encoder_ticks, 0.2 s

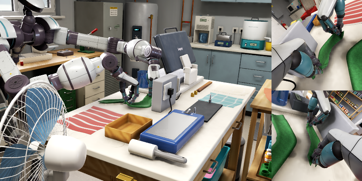R joints 90 24 -52 86 59 -73 2, 858 1 927, 1 1 -100, 71 71 1, 0, tips 22 47 154, 31 63 155, 6 60 154. L joints 107 40 -76 72 95 -58 -26, 911 180 930, 1 -2 -100, -60 80 -2, 0, tips 21 -45 155, 31 -62 155, 7 -60 155. Torso joints 410. Base. Camera 1574 -1301 1417, -44 85 -28, 88 47 4
3074,2326,1458,3024,2716,1223,2071,0,22,47,154,31,63,155,6,60,154,3264,2498,1185,2872,3128,1391,1752,0,21,-45,155,31,-62,155,7,-60,155,410,0,0,2048

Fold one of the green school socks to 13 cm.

3074,2326,1458,3024,2717,1223,2070,0,25,80,140,28,41,145,7,51,149,3264,2498,1185,2872,3128,1391,1752,0,25,-80,141,28,-42,146,7,-51,150,410,0,0,2048
